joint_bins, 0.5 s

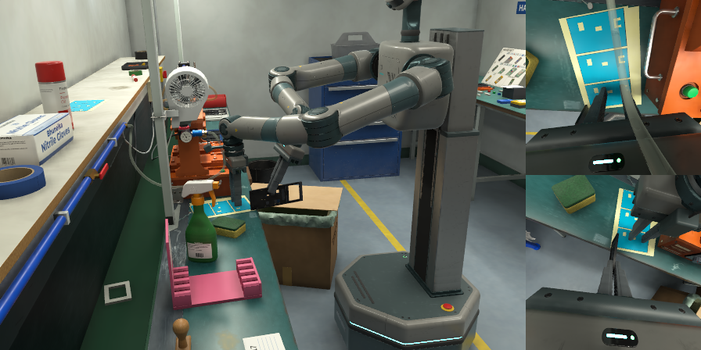R joints 85 -9 -102 88 60 -82 89, 586 196 65, 43 1 -90, 21 -97 8, 5. L joints 76 24 -87 75 78 -84 62, 703 149 13, 0 0 -100, 20 -98 0, 31. Torso joints 635. Base. Camera 780 1654 632, -11 -94 -33, -99 13 -3

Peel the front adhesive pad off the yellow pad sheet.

129 131 131 126 135 127 121 0 128 128 128 128 128 128 128 63 128 128 128 128
